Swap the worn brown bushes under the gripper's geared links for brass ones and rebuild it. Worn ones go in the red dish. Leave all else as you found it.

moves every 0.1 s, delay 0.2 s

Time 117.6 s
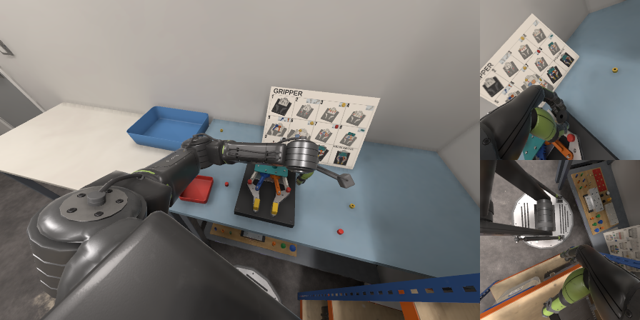C549 R554668195517576437478565573096t515488623i521606624m504606625r487607622l472604602e524592144 L558615325500600500431500428021t514471624i524436625m506434625r490458556l478458551e475589336 E533549

L514518461500523499500
L509531473499516500500
L506538485499509500500
L502537494500504499500
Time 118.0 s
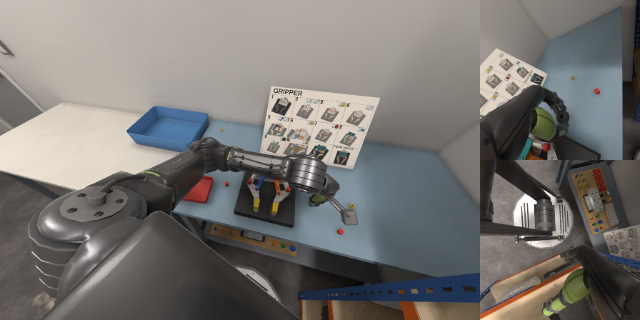C549 R554667195517576437478565573096t515488623i521606624m504606625r487607622l472604602e523592144 L563619309500600501411500455021t515471624i524436625m506434625r490457556l478458551e478591334 E533549

L501530498500502499500
L500524499
L500518500
L499511500
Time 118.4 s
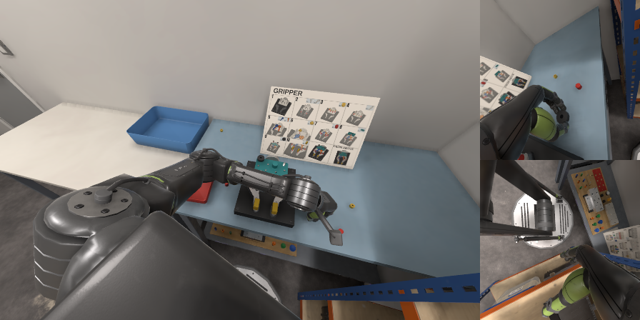C549 R554667195517576437478565573096t515488623i521606624m504606625r487607622l472604602e523592144 L565634305500600500407500464021t515471624i524436625m506434625r490457556l478458551e475598330 E533549

L499505500
hold
hold
hold
